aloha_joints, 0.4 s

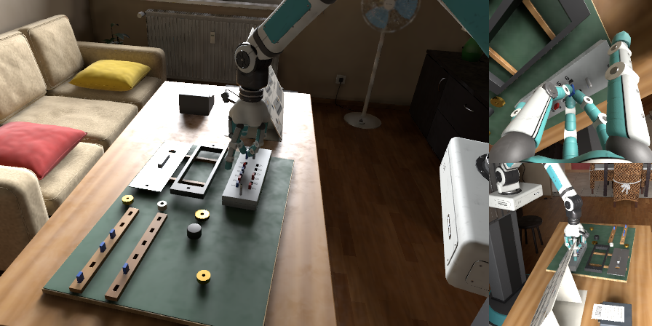R joints 19 44 93 0 42 151, 605 -187 86, 0 0 -100, -98 -17 0, 3, tips 0 -9 146, 95 -31 143, 6 8 147, -6 8 147, -89 -29 145. Torso joints 738. Base. Camera 300 638 591, 30 -79 -53, -92 -38 5
[0.331, 0.772, 1.631, -0.003, 0.737, 2.639, 0.02, 0.000, -0.009, 0.146, 0.095, -0.031, 0.143, 0.006, 0.008, 0.147, -0.006, 0.008, 0.147, -0.089, -0.029, 0.145, 0.738, 0.000, 0.000, 0.000]

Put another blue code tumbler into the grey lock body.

[0.329, 0.805, 1.625, -0.004, 0.710, 2.676, 0.00, 0.000, 0.004, 0.138, 0.099, -0.032, 0.140, -0.001, -0.001, 0.140, 0.004, -0.003, 0.138, -0.089, -0.029, 0.145, 0.738, 0.000, 0.000, 0.000]
